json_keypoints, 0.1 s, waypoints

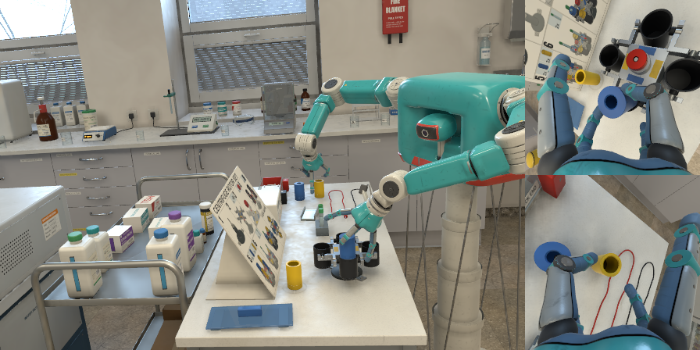R 280 -536 106, -40 -47 -79, -77 64 0, 58, tips 0 -36 123, 96 0 109, 0 35 123, -95 0 110. L 521 167 142, 37 -53 -76, -82 -58 0, 36, tips 0 25 123, 75 0 122, 0 -24 123, -76 0 122. Base. Camera 1091 1239 679, -30 -91 -28, -94 33 -8
{"right": {"points": [327.2, -479.1, 200.1, 309.4, -560.7, 105.6, 250.1, -510.8, 105.5], "thumb": [0.0, -35.6, 123.5], "index": [95.9, 0.0, 108.8], "middle": [0.0, 35.3, 122.7], "ring": [-94.7, 0.0, 109.9]}, "left": {"points": [476.3, 230.9, 233.1, 498.2, 151.0, 141.8, 543.9, 183.4, 141.6], "thumb": [0.0, 25.1, 122.5], "index": [75.0, 0.0, 122.2], "middle": [0.0, -24.4, 123.0], "ring": [-75.6, 0.0, 121.9]}, "base": [0.0, 0.0, 0.000]}

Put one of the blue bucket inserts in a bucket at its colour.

{"right": {"points": [321.3, -485.6, 183.8, 303.1, -566.9, 89.3, 244.8, -517.7, 89.0], "index": [96.1, 0.0, 109.2], "middle": [0.0, 34.4, 123.1], "ring": [-96.8, 0.0, 107.9]}, "left": {"points": [475.1, 230.1, 215.8, 503.8, 154.1, 125.0, 538.0, 179.0, 124.8], "thumb": [0.0, 9.3, 115.3], "index": [74.9, 0.0, 122.2], "middle": [0.0, -1.4, 111.9], "ring": [-75.8, 0.0, 121.9]}, "base": [0.2, 0.0, 0.000]}
